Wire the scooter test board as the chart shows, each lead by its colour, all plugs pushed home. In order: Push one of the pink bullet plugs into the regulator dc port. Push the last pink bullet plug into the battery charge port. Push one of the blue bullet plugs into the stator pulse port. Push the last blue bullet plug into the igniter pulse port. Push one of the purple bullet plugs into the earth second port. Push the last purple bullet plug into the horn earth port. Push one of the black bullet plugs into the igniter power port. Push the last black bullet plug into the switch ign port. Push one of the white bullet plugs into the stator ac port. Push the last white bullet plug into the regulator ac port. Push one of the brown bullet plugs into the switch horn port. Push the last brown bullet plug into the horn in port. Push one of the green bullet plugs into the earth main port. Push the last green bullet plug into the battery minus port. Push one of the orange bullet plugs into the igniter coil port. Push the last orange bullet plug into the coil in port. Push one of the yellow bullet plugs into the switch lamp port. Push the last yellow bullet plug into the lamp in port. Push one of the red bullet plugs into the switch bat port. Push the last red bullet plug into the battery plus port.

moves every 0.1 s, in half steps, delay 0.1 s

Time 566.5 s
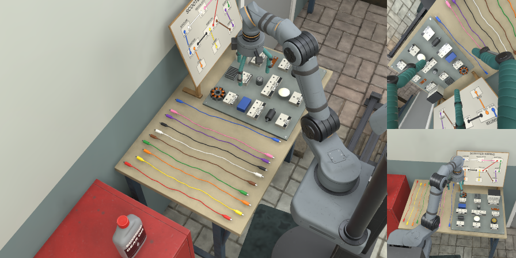C555 R534846554501600500448500415128e568767506

hold
B500495500
B500485500
B500476500
B500477500
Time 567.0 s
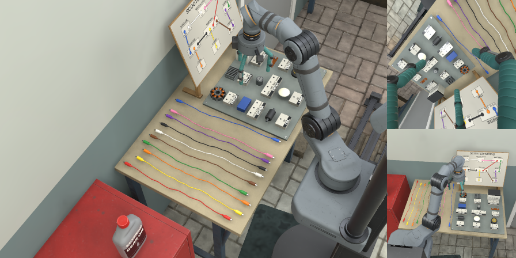C555 R535846555501600501448501415128e569767508

B500487500
hold
hold
hold
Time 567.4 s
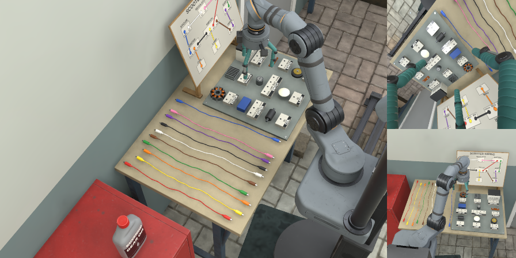C555 R539847562500600500448500415128e573767514

hold
hold
hold
hold
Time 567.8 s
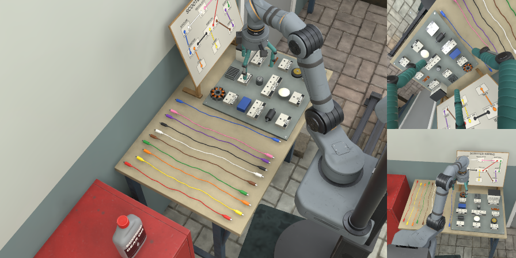C555 R539846561500600500448500415128e573767513

hold
hold
hold
R500510500e500510500
